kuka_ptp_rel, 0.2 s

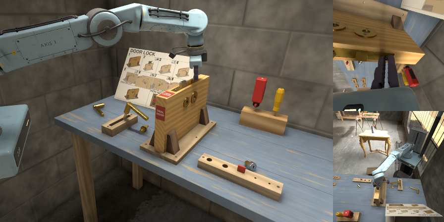R joints -5 69 2 26 -29 91 8, 805 75 243, 16 2 -99, 48 87 10, 7. Torso joints 578. Base. Camera 353 -684 486, 36 83 -42, 92 -38 5

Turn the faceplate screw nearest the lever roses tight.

PTP_REL {A1 -0.42, A2 0.64, A3 -2.85, A4 -1.26, A5 2.66, A6 0.62, A7 21.42}
GRIP(0.3)
